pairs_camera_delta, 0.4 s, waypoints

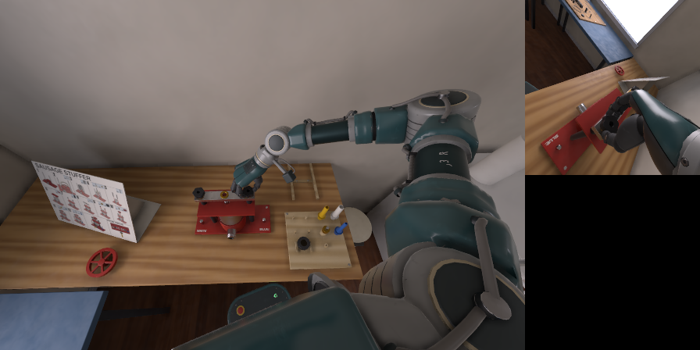R -48 55 642, -3 54 84, -92 30 -23, 27, tips 15 25 124, 25 67 125, 6 69 125, -10 42 57, -22 41 51. Base. Camera 839, 0 -56 -83

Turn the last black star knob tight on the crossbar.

position x=+0 y=+1 z=+3 rotation rx=+0.6 ry=+14.1 rz=+20.4 grip=-14 thumb thumb_x=+2 thumb_y=+27 thumb_z=-10 index index_x=-2 index_y=-13 index_z=-4 middle middle_x=-1 middle_y=-15 middle_z=-5 ring ring_x=+1 ring_y=+0 ring_z=+0 little little_x=+0 little_y=+1 little_z=-1 | base forward=+0 left=+0 turn_left=+0.0
